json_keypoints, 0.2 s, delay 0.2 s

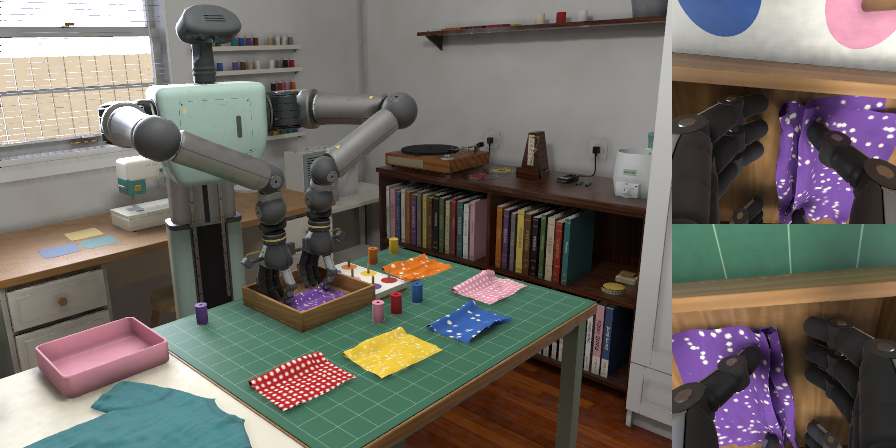R 398 54 31, -1 5 -100, -97 -26 0, 35, tips 0 -27 145, 23 24 147, 0 25 147, -23 24 147. L 361 181 30, 2 -6 -100, 96 27 0, 31, tips 0 28 145, 23 -21 147, 0 -21 147, -23 -24 147. Base. Camera 1768 -462 624, -86 43 -27, 45 89 -4
{"right": {"points": [399.3, 48.3, 150.8, 424.0, 61.1, 30.9, 371.3, 46.9, 30.9], "thumb": [0.0, -27.4, 144.6], "index": [23.0, 24.5, 146.9], "middle": [0.0, 24.8, 146.7], "ring": [-23.0, 24.5, 147.0]}, "left": {"points": [358.2, 188.7, 149.8, 385.5, 188.2, 30.2, 336.1, 174.3, 30.0], "thumb": [0.0, 28.2, 144.9], "index": [23.0, -21.1, 146.7], "middle": [0.0, -20.8, 146.7], "ring": [-23.0, -23.9, 146.7]}, "base": [0.0, 0.0, 0.000]}

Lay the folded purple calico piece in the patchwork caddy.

{"right": {"points": [394.9, 47.1, 151.2, 423.1, 60.8, 31.3, 363.3, 44.7, 31.4], "thumb": [0.0, -30.6, 145.0], "index": [23.0, 29.0, 146.8], "middle": [0.0, 29.2, 146.5], "ring": [-23.0, 28.8, 147.1]}, "left": {"points": [353.8, 187.6, 150.2, 386.3, 188.6, 30.5, 326.4, 171.9, 30.3], "thumb": [0.0, 30.9, 145.2], "index": [23.0, -29.0, 147.1], "middle": [0.0, -29.0, 146.7], "ring": [-23.0, -28.8, 146.4]}, "base": [0.1, 0.1, 0.000]}
